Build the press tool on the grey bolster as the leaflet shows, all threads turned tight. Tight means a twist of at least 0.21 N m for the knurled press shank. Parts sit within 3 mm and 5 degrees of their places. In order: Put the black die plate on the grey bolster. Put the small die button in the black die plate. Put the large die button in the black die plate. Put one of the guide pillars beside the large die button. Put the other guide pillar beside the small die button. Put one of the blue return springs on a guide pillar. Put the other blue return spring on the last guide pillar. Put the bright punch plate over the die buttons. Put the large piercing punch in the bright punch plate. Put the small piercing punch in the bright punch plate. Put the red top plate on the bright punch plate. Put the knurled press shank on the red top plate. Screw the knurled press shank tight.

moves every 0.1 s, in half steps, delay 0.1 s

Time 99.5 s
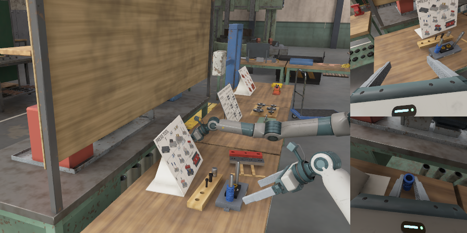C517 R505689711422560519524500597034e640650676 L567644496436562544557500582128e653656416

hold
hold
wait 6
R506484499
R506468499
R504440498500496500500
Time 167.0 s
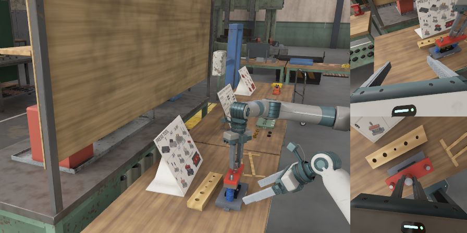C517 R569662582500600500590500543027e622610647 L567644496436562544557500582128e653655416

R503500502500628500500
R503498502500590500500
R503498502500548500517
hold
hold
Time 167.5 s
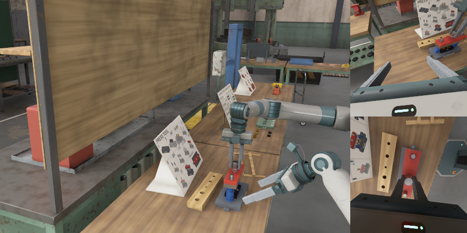C517 R569663582500600500594500466036e622610647 L567644496436562544557500582128e653655416

hold
R502498501500492500500
R502498501500454500500
R503498502500410500500
R503498502500380500500
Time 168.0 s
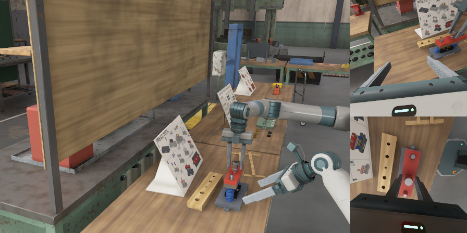C517 R569663582500600500596500471044e622610647 L567644496436562544557500582128e653655416

R503498502500368500500
R502498501499364502500
R503498500499364502500
R502498501499364502500
R503498502500364500500
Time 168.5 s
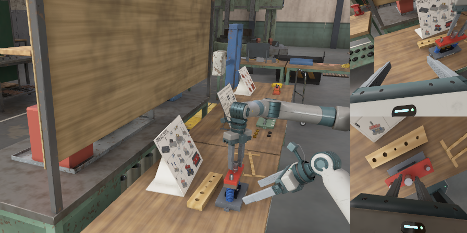C517 R569663582500600500572500569044e622610647 L567644496436562544557500582128e653655416

R503498502500364500500
R504498501500364500500
R503498500500364500500
R502498501500364500500
R502498501499364502500
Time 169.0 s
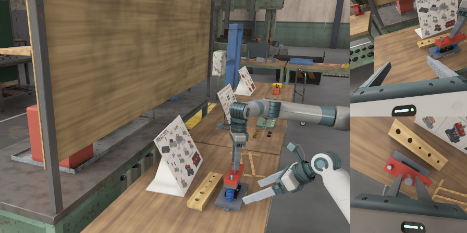C517 R569663582500600500488500599044e622609647 L567644496436562544557500582128e653655416

R503498502499364502500
R503498502500362500500
R503498502500362500500
R502498501500364500500
R502498501500364500500
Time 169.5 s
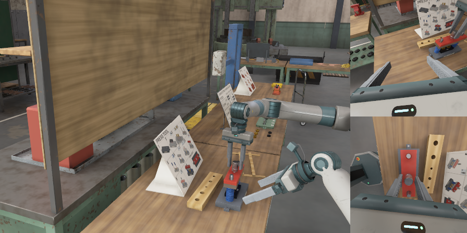C517 R569663582500600500409500541044e622609647 L567644496436562544557500582128e653655416

R502498501500364500500
R504498501500364500500
R504498501500364500500
R503498502500364500500
R502498501500364500500
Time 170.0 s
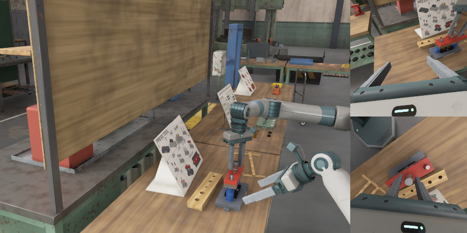C517 R569663582500600500417500444044e622609647 L567644496436562544557500582128e653655416

R502498501500364500500
R502498501500364500500
R503498502500364500500
R503498502500364500500
R503498502500370500500
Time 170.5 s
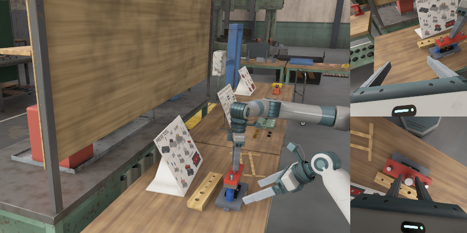C517 R569663582500600500505500400044e622609647 L567644496436562544557500582128e653655416

R502498501500408500500
hold
hold
hold
hold
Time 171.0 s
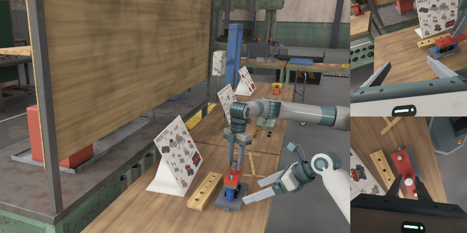C517 R569663582500600500561500421044e622609647 L567644496436562544557500582128e653655416

R504498501500500500460
R504498501500500500460
R503498502500500500468
R503498502
R503498502500508500500
R503498502500546500500e500510497
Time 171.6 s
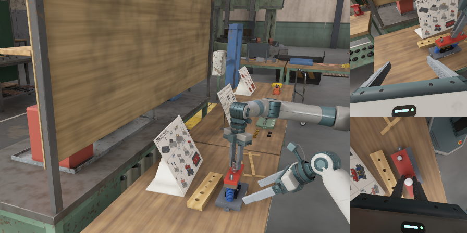C517 R569663582500600500561500421027e622609647 L567644496436562544557500582128e653655416

R503498502500588500500
R503498502500620500500
R503498502500632500500
R503498502500636500500
R503498502500636500500
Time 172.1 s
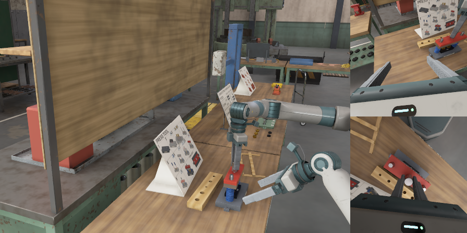C517 R569663582500600500504500400027e622610647 L567644496436562544557500582128e653655416

R503498502500636500500
R503498502500636500500
R503498502500636500500
R503498502500636500500
R503498502500636500500
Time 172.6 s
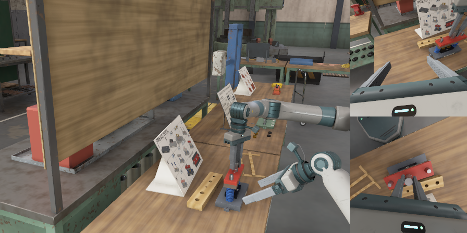C517 R569663582500600500417500445027e622610647 L567644496436562544557500582128e653655416

R503498502500636500500
R503498502500638500500
R503498502500638500500
R503498502500636500500
R503498502500636500500
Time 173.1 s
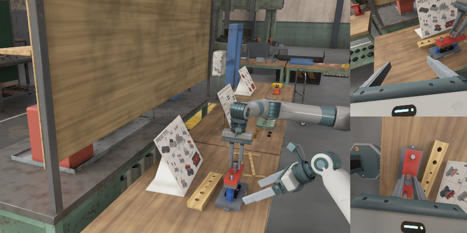C517 R569663582500600500410500543027e622610647 L567644496436562544557500582128e653655416

R503498502500636500500
R503498502500636500500
R503498502500636500500e498508493
R503498502500638500500
R503498502500638500500
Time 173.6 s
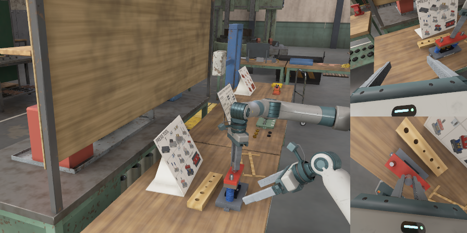C517 R569663582500600500489500599027e622610647 L567644496436562544557500582128e653655416

R503498502500636500500
R503498502500636500500
R503498502500636500500
R503498502500638500500
R503498502500636500500
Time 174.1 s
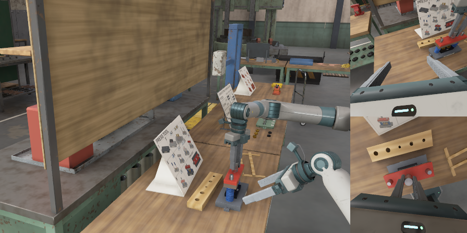C517 R569663582500600500579500561027e622611647 L567644496436562544557500582128e653655416

R503498502500636500500
R503498502500628500500
R503498502500592500500
R503498502500548500517
hold
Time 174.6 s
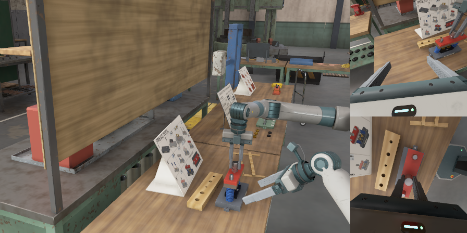C517 R569663582500600500596500471027e622611647 L567644496436562544557500582128e653655416

hold
hold
R503498500500492500500
R503498500500454500500
R502498501499412502500
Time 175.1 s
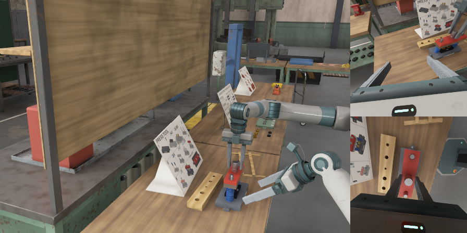C517 R569663582500600500594500465044e622611647 L567644496436562544557500582128e653655416

R503498502499380502500
R503498502500368500500
R503498502500364500500
R502496501500364500500
R502496501500364500500
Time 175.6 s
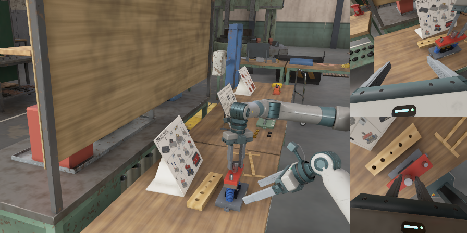C517 R569663582500600500590500544044e622610647 L567644496436562544557500582128e653655416

R502498501500364500500
R504498501500364500500
R504498501499364502500
R503498502499364502500
R502498501500364500500
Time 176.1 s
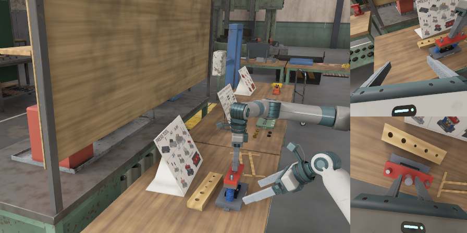C517 R569663582500600500509500600044e622610647 L567644496436562544557500582128e653655416

R502498501500364500500
R503498500500364500500
R503498502498364499500
R503498502500364500500
R503496502500364500500
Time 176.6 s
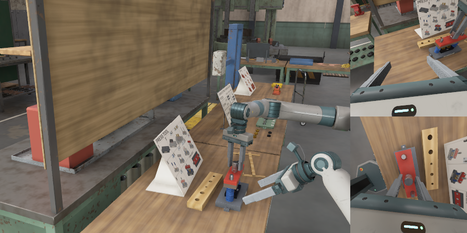C517 R569663582500600500420500560044e622610647 L567644496436562544557500582128e653655416

R502498501500364500500
R502498501500364500500
R502498501500364500500
R503498502500364500500
R503498502500364500500
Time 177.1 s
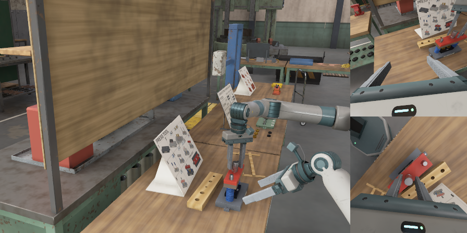C517 R569663582500600500407500462044e622610647 L567644496436562544557500582128e653655416

R504498501500364500500
R503498500500364500500
R502498501500364500500
R502498501500364500500e498508493
R503498502500364500500
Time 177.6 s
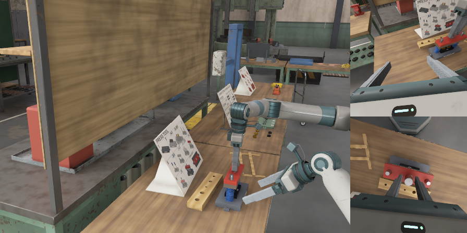C517 R569663582500600500484500401044e622609647 L567644496436562544557500582128e653655416

R503498502500372500500
R503498502500410500500
R503498502500452500500
hold
hold
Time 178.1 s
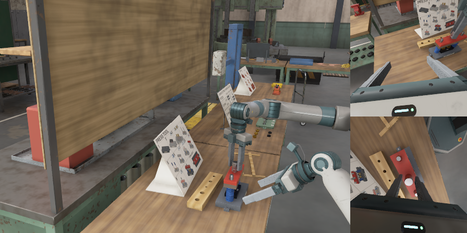C517 R569663582500600500559500419044e622610647 L567644496436562544557500582128e653655416

hold
hold
R503498500500500500460
R503498500500500500460
R502498501500500500473
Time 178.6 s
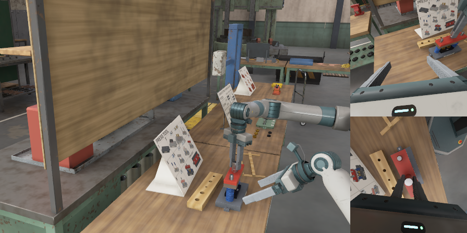C517 R569663582500600500561500420027e622610647 L567644496436562544557500582128e653655416

hold
R502498501500526500500
R502498501500568500500
R502498501500608500500
R502498501500628500500
R502498501500634500500
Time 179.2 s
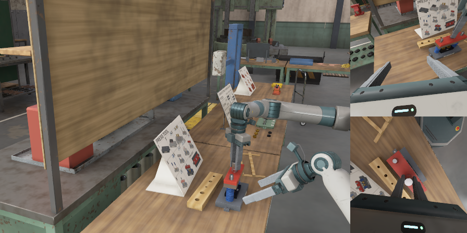C517 R569663582500600500532500405027e622610647 L567644496436562544557500582128e653655416

R502498501500636500500
R502498501500638500500
R502498501500638500500
R502498504500636500500
R502498504500636500500
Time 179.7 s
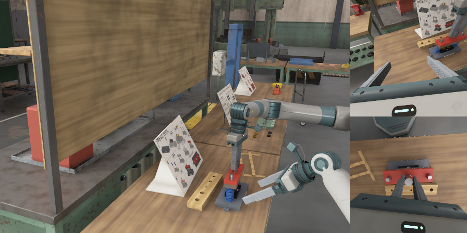C517 R569663582500600500436500423027e622610647 L567644496436562544557500582128e653655416

R502498504500636500500
R503498502500636500500
R503498502500636500500
R503498502500636500500e498508493
R503498502500636500500
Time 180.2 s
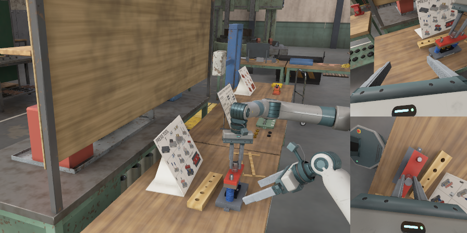C517 R569663582500600500401500514027e622610647 L567644496436562544557500582128e653655416

R503498502500636500500
R503498502500636500500
R503498502500636500500
R505498504500638500500
R505498504500638500500
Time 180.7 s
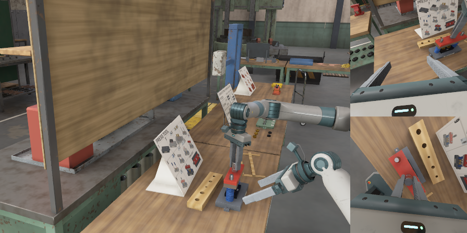C517 R569663582500600500460500592027e622611647 L567644496436562544557500582128e653655416

R503498502500636500500
R503498502500636500500
R504498501500636500500
R504498501500636500500
R504498501500636500500
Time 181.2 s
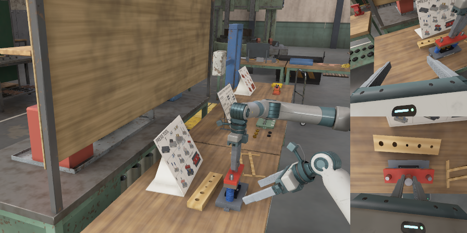C517 R569663582500600500558500582027e622611647 L567644496436562544557500582128e653655416

R504498501500636500500
R504498501500636500500
R504498501500636500500
R504498501500612500500
R503498502500568500500
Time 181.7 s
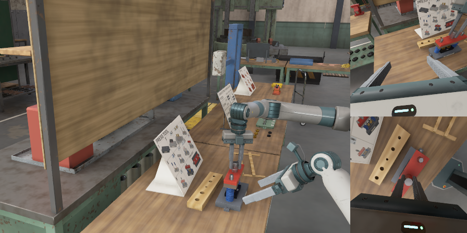C517 R569663582500600500599500484027e622610647 L567644496436562544557500582128e653655416

R502498501500530500517
hold
hold
hold
R503498502500474500500
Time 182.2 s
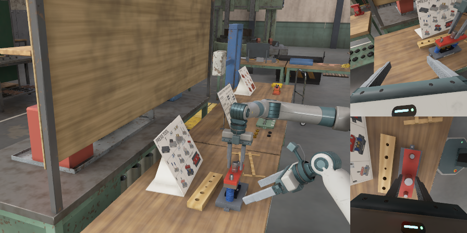C517 R569663582500600500593500464044e622610647 L567644496436562544557500582128e653655416

R503498502500432500500
R503496502500394500500
R503496502500372500500
R502498501499366502500
R503498500499364502500
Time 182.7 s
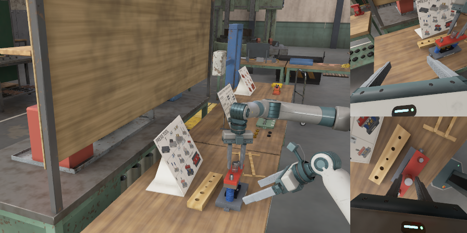C517 R569663582500600500599500515044e622610647 L567644496436562544557500582128e653655416

R502498501500364500500
R503498502500364500500
R503498502500364500500
R504498501500364500500
R503498500500364500500
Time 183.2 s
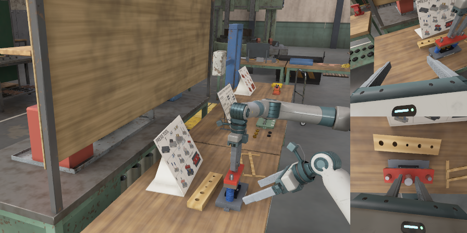C517 R569663582500600500539500592044e622610647 L567644496436562544557500582128e653655416

R503498500500364500500
R502498501500364500500
R503498502498364499500
R503498502498366499500
R503498502500366500500
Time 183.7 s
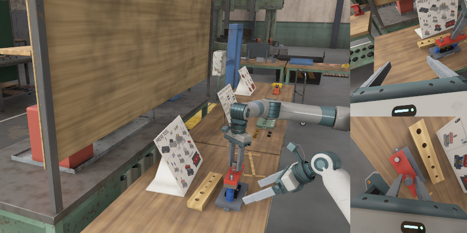C517 R569663582500600500442500581044e622610647 L567644496436562544557500582128e653655416

R502498501499364502500
R502498501499364502500
R502498501500364500500
R503498502500364500500
R503498502500364500500
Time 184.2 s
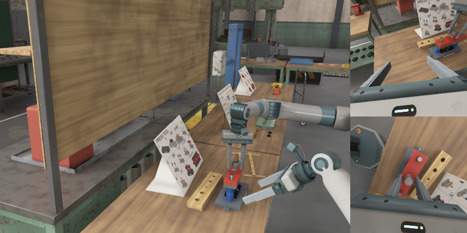C517 R569663582500600500400500493044e622610647 L567644496436562544557500582128e653655416

R503498502500364500500
R502498501500364500500
R502498501500364500500
R503498500500364500500
R504498501500364500500
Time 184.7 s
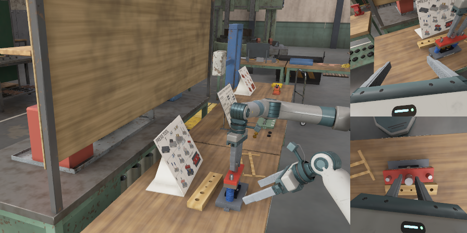C517 R569663582500600500454500411044e622610647 L567644496436562544557500582128e653655416

R503498502500364500500
R503498502500366500500
R502498501500390500500
R502498501500432500500
hold
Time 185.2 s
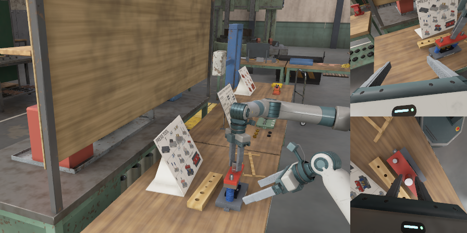C517 R569663582500600500548500412044e622610647 L567644496436562544557500582128e653655416

hold
hold
hold
R503498502500500500460
R503498502500500500460
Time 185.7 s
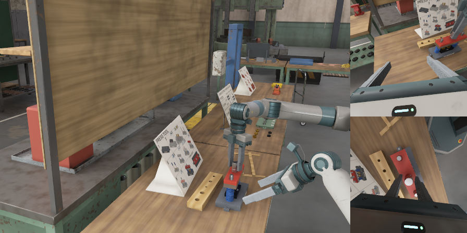C517 R569663582500600500559500419044e622610647 L567644496436562544557500582128e653655416

R503498502500500500473
hold
R503498502500508500500
R503498502500546500500e500508497
R503498502500590500500
R503498502500620500500
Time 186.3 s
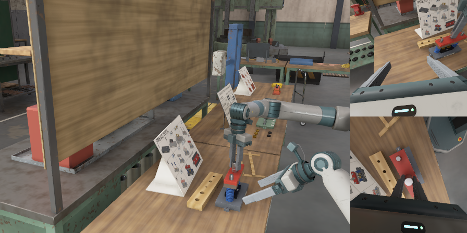C517 R569663582500600500547500412027e622610647 L567644496436562544557500582128e653655416

R503498502500632500500
R503498502500634500500
R503498502500636500500
R503498502500636500500
R503498502500636500500
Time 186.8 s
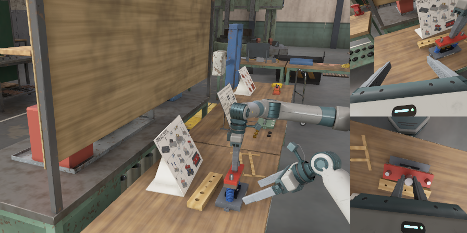C517 R569663582500600500462500408027e622610647 L567644496436562544557500582128e653655416

R503498502500636500500
R503498502500636500500
R503498502500636500500
R503498502500636500500
R503498502500636500500
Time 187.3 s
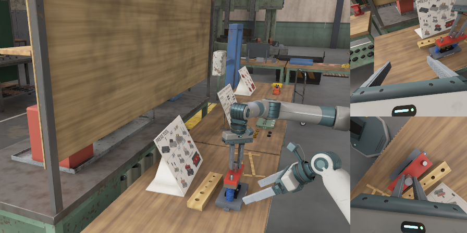C517 R569664582500600500401500485027e622610648 L567644496436562544557500582128e653655416

R503498502500636500500
R503498502500636500500e498510493
R503498502500636500500
R503498502500636500500
R503498502500636500500
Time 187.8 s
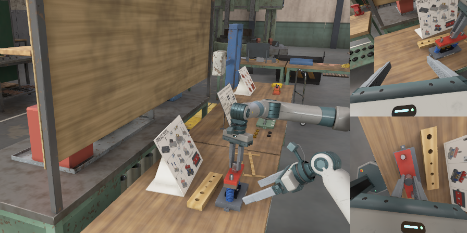C517 R569664582500600500435500576027e622611647 L567644496436562544557500582128e653655416

R503498502500636500500
R503498502500636500500
R503498502498636499500
R503498502500636500500
R503498502500636500500
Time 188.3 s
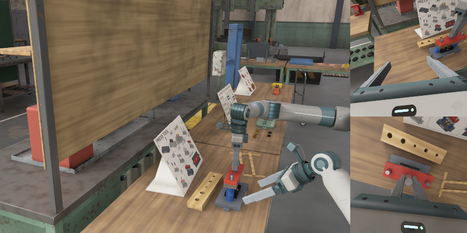C517 R569664582500600500531500595027e622611647 L567644496436562544557500582128e653655416

R503498502500636500500
R503498502500634500500
R503498502500636500500
R503498502500636500500
R503498502500628500500
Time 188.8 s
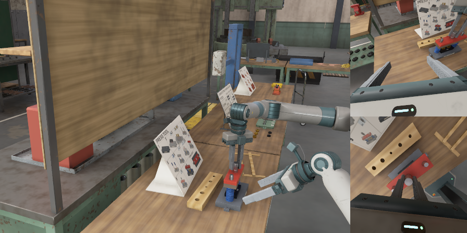C517 R569664582500600500597500524027e622611647 L567644496436562544557500582128e653655416

R503498502500590500500
R503496502500548500517
hold
hold
hold
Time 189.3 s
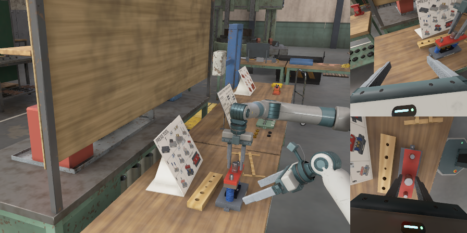C517 R569664582500600500593500464044e622611647 L567644496436562544557500582128e653655416

R503500500500492500500
R503500500500454500500
R502498501499410502500
R503498502499378502500
R503498502500366500500
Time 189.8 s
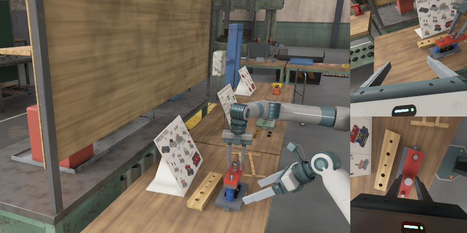C517 R569664582500600500599500486044e622611647 L567644496436562544557500582128e653655416

R503498502500364500500
R502498501500362500500
R502498501500362500500
R502498501500362500500
R504496501500362500500
